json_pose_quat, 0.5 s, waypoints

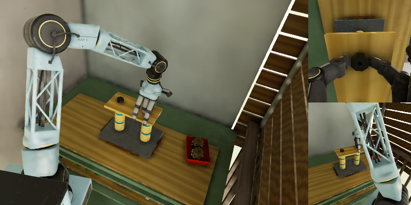R 570 -292 261, 0 1 -100, -94 35 0, 30, tips 0 -27 176, 30 97 176, 0 26 178, -30 97 176. Camera -344 -345 1062, 77 3 -64, 13 -98 12
{"arm": {"position": [0.570, -0.292, 0.261], "rotation": [0.002, -0.570, 0.822, 0.003], "gripper": 0.030, "thumb": [0.000, -0.027, 0.176], "index": [0.030, 0.097, 0.176], "middle": [0.000, 0.026, 0.178], "ring": [-0.030, 0.097, 0.176]}}

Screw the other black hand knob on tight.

{"arm": {"rotation": [0.003, -0.637, 0.771, 0.001], "gripper": 0.036, "thumb": [0.000, -0.032, 0.176], "middle": [0.000, 0.030, 0.178]}}
